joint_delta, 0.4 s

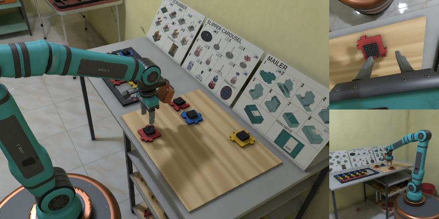R joints 8 -12 127 1 65 2, 494 -55 76, 1 1 -100, 17 98 1, 58. Camera -84 -807 893, 52 58 -63, 76 -66 2

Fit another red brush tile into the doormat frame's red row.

R545492518493492456500
